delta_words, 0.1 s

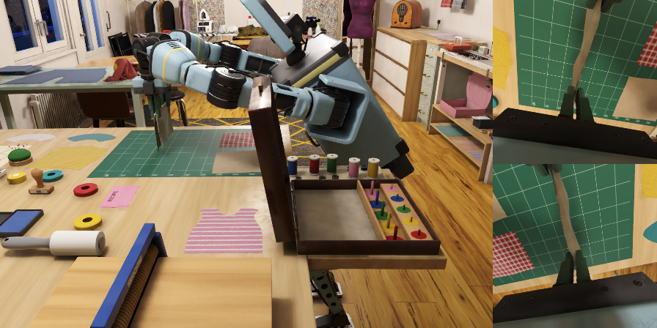R -301 374 1437, 0 100 1, -100 0 7, 7. L -310 375 1305, 0 100 2, 100 0 -7, 6. Base. Camera 523, -1 40 92, 100 3 0

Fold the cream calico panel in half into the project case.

R right 0 L right 0 close 1 B500500500
